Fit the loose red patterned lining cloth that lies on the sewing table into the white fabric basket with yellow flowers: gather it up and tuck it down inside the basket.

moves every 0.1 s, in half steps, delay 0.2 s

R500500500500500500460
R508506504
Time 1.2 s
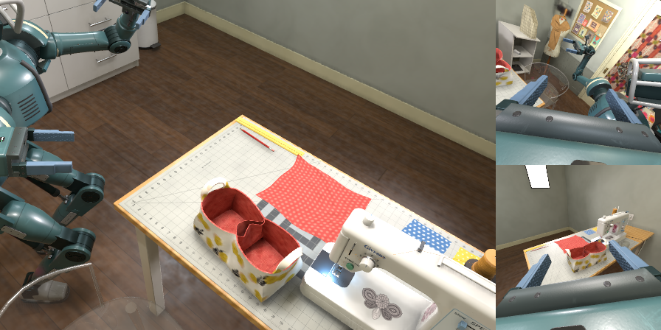C545 R428637388595517528531479407110e367702360 L421624513483513402404474513110e397681587

R520516510
R539530516
R556542526
R566550534
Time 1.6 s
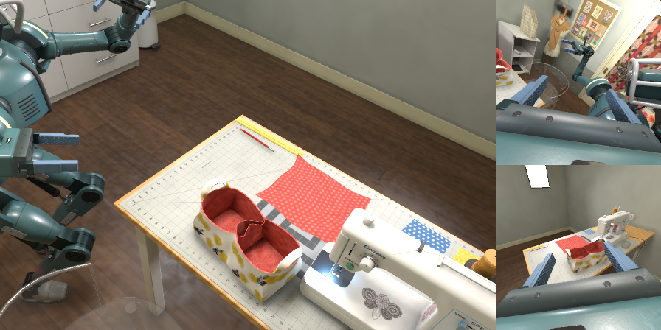C545 R433641390595517527531479407083e367705361 L421624513483513402404474513110e397681587

R574552538
R578552543
R576550544502500499500
R577548545503502500500
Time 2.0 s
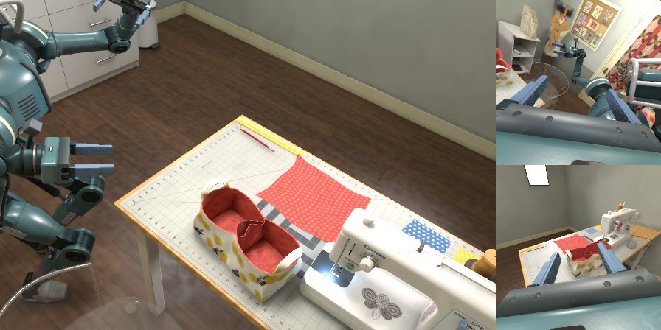C545 R449652398595517527530479407070e367709364 L421625512483513402404474513110e397681587

R580544546504506505500
R578542547505510506500e541478502
R578540547506512508500e560490518
R580540546507514510500e576502537
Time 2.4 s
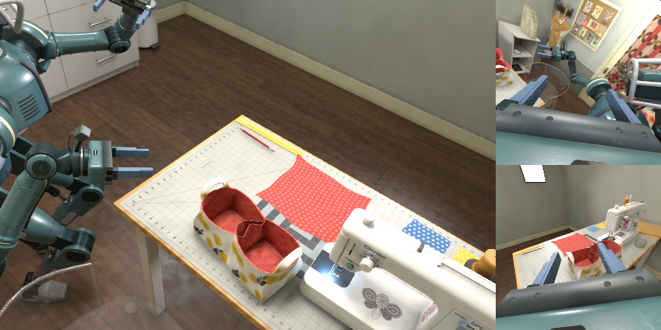C545 R466662408595520523527481405070e372707364 L421624513483513402404474513110e397681587

R581538547507516510500e584510555
R581534550507516510500
R580532553507516513500
R581532555507518513500
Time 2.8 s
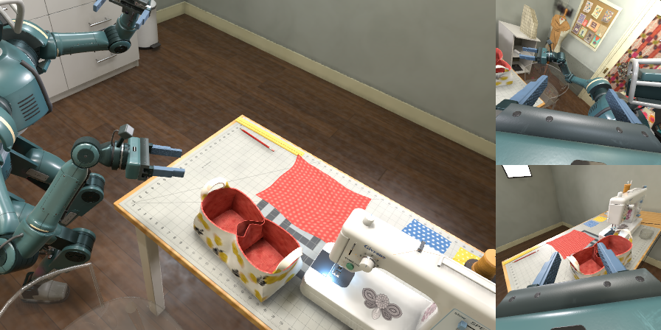C545 R484671418596526514517487402070e389708375 L421624512483513402404474513110e397681587

R579528554508518511500
R578526557508518511500
R579524561507516513500e563462563
R580526566507516513500e561430540
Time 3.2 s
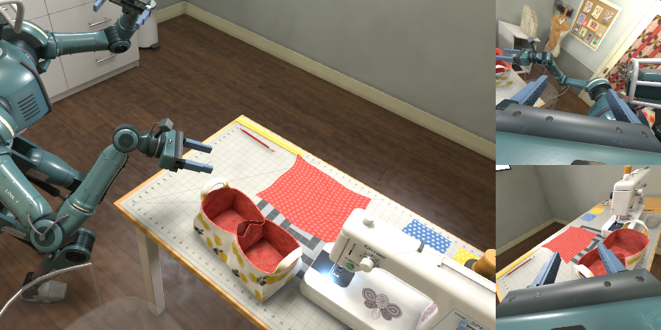C545 R499677429594533504507492401070e401709388 L421625512483513402404474513110e397681587

R579522561507518513500e556422541
R579520561507516513500e554426562
R577518563505514511500e547434579
R574518565504512509500e540432587
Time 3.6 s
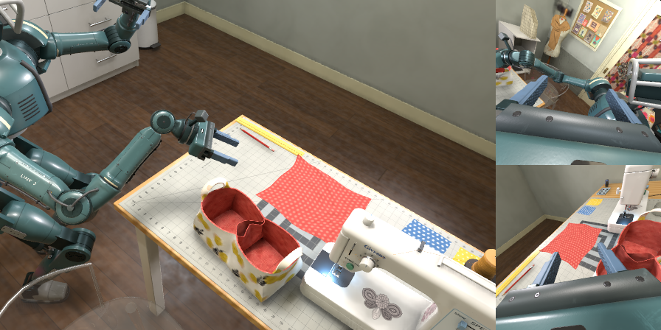C545 R516682442591541494495496400070e415698400 L421625512483513402404474513110e397681587

R570516566506512508500e532426593
R557510552505510506500e523428587
R543504538504506505500e512446575
R526502518e504468544
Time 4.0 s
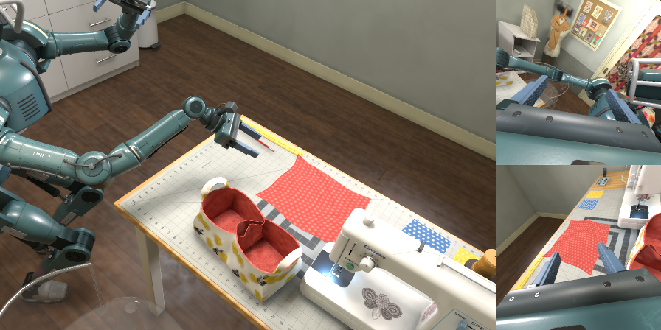C545 R532686457587547486485499401070e424679423 L421625513483513402404474513110e397681587

R510500507
hold
hold
hold
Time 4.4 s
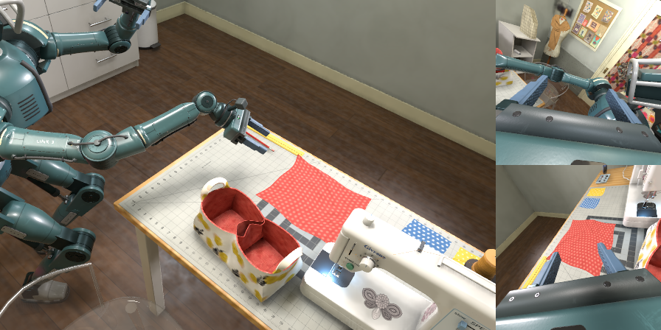C545 R536686459586548486484500401070e425675429 L421624513483513402404474513110e397681587

R500504497 L500504500
R499516498e501514502 L500514500e500514500
R500530500e500528503 L500528500e500528503
R500544500e500540503 L500542500e501542502
R500552500e500546500 L501552502e498550501
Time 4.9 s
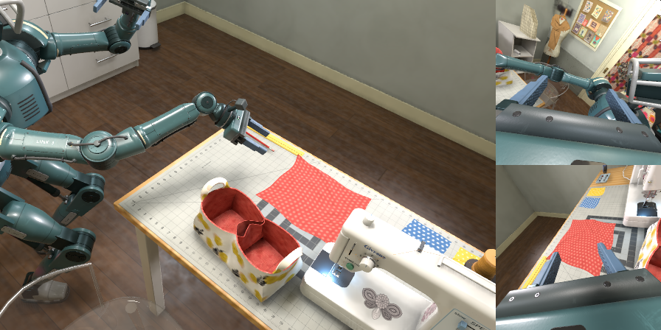C545 R536687459586548486484500401070e425676429 L421626513483513402404474513110e397683587

R500542500e500540500 L500544500e498542501
R500536500e500536500 L500538500e498538501
R500530500e501532502 L500530500e502532499
R500534500e501534502 L500534500e502534499
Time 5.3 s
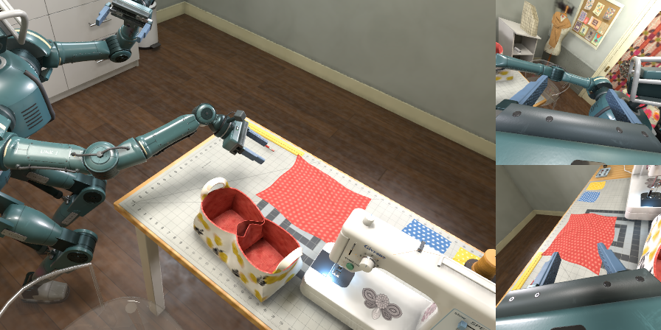C545 R536697459586548486484500401070e425685429 L421636513483513402404474513110e396692587

R500534500e501534502 L500534500e500534500
R500534500e500534500 L500534500e500534500
R500532500e500532500 L500532500e500532500
R499532498e500530500 L500532500e503532500
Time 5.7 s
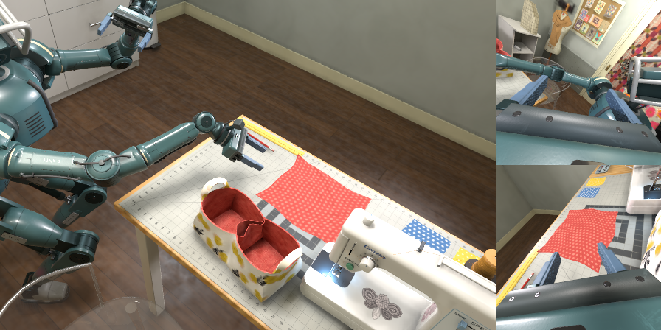C545 R536705459586548486484500401070e425693429 L421643513483513402404474513110e397700587

R499536498e500536500 L500536500e501536502
R500538500e500538503 L500538500e501538502
R500538500e500538503 L500538500e501538502
R500528500e500534503 L500530500e503532498
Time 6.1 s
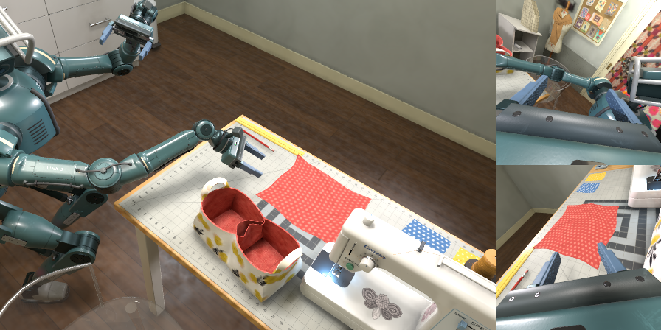C545 R536712459586548486484500401070e425700429 L421651513483513402404474513110e397707587

R500518500e501522504 L500518500e505520496
R500506500
L500500500
hold
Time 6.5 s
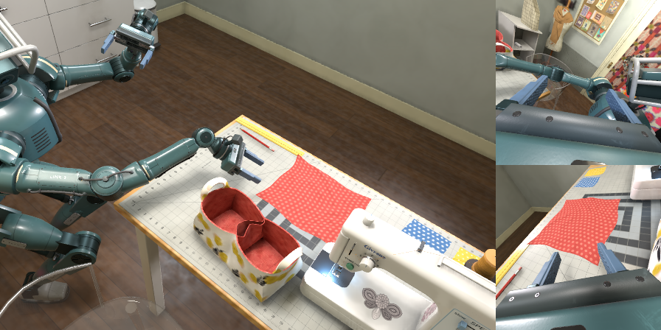C545 R536718459586548486484500401070e425707429 L421657513483513402404474513110e397714587

hold
R513514493500498500486
R524528485499496498500e501498504
R533544481500490497500e504496502
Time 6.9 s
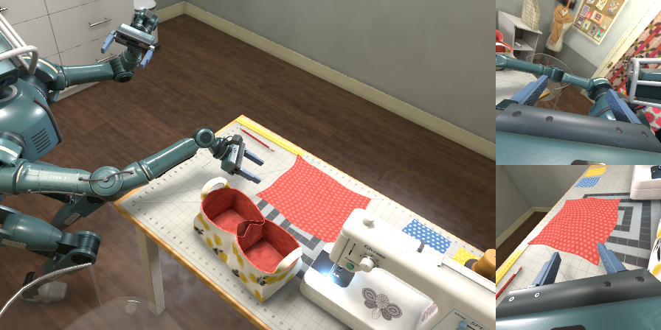C545 R536718459587548486484500401070e425707429 L421657513483513402404474513110e397714587

R536548479500488497500e501496509
R532550479500490497500e497506517
R523548488500492497500e498512524
R514542492
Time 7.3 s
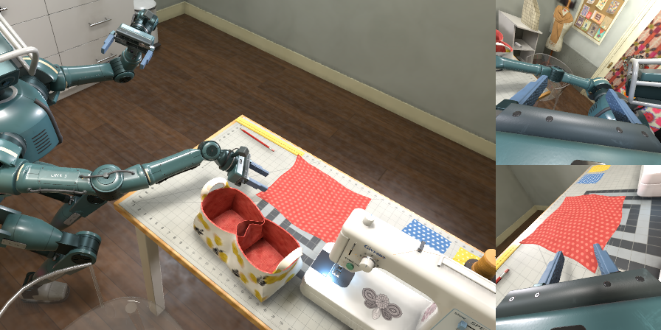C545 R542726455588547491490500401056e425707430 L421657513483513402404474513110e397714586

R505528496
R502522499
R500526497
R499528498
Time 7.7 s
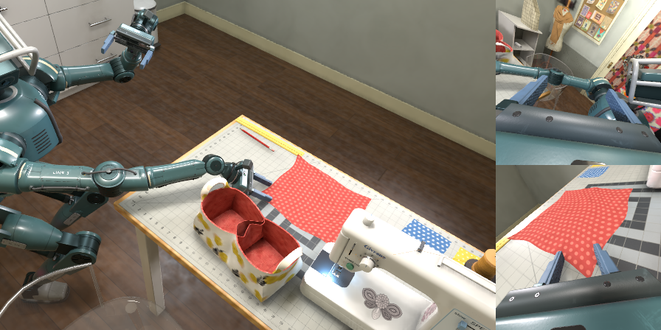C545 R546734453589545494494500400056e425709435 L421657513483513402404474513110e397714586

hold
hold
R499524498502500506490
R499520498502500506490
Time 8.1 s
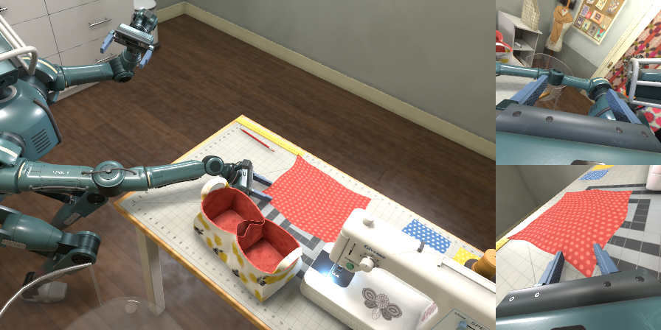C545 R546734453590544494494499400056e424709435 L421657513483513402404474513110e397714586

R500518497501500504490
R499518498501500504490
R499518498504500505490
R499518498504500505490
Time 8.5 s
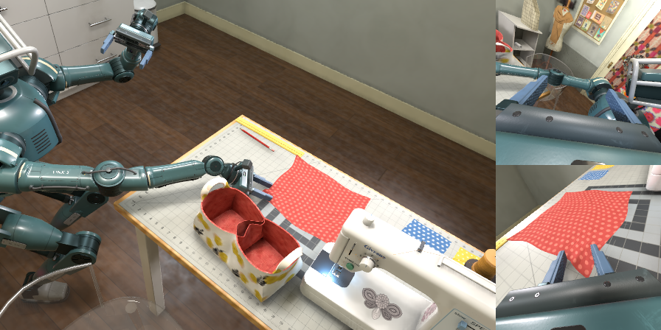C545 R546734453590544494494498400046e424709436 L421657513483513402404474513110e397714586

R499518498501500504490
R498518501501500504490
R497518500501500504490
R497518500501500504490
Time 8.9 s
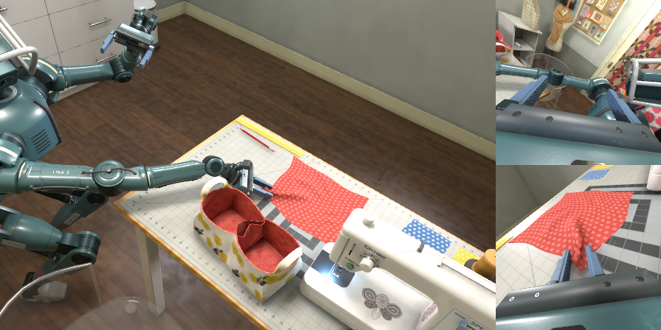C545 R546734452590544494494499400027e424709436 L421657513483513402404474513110e397714586

R497518500501502504491
R497516500501502504494
R493504497
R488490497501500504495
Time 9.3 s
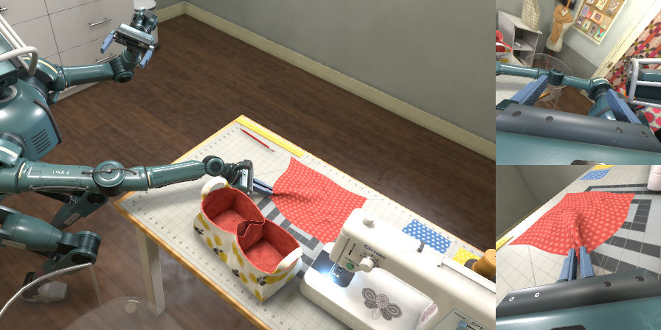C545 R546734453590544494494499400007e424709436 L421657513483513402404474513110e397714586

R482468498500500507500
R474446502501500512500
R467434502500500517500
R458430500502500523500
